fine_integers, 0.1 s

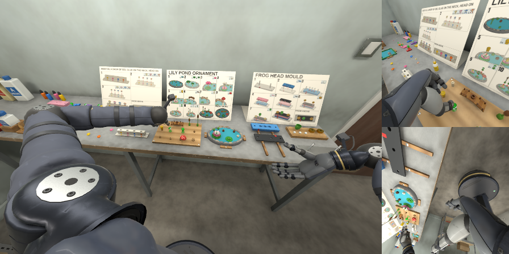R 556 -61 129, -21 98 -4, -9 -6 -99, 96, tips 15 -12 123, 21 106 124, 4 106 125, -13 107 122, -28 104 102. L 493 489 76, 50 -1 -87, -2 -100 0, 20, tips 16 -23 124, 15 -72 125, 6 -43 74, -10 -41 66, -21 -39 59. Base. Head 35 42. Camera 118 48 547, 61 43 -67, 57 -82 0
55632,-6145,12947,-16132,-898,2413,9600,1494,-1206,12305,2111,10567,12423,395,10634,12532,-1254,10670,12162,-2815,10436,10223,49324,48921,7592,30287,-316,8028,1954,1558,-2278,12434,1515,-7172,12544,631,-4291,7390,-962,-4060,6591,-2098,-3920,5942,0,0,0,6112,7337

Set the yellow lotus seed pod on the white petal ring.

55660,-6160,12920,-16135,-892,2412,9600,1492,-1200,12307,2112,10562,12425,393,10631,12533,-1256,10666,12164,-2816,10434,10224,48411,50970,6679,30305,-337,8146,2013,1571,-2346,12443,1507,-7139,12539,627,-4305,7415,-965,-4063,6605,-2159,-3908,5934,-1,1,-2,6108,7337
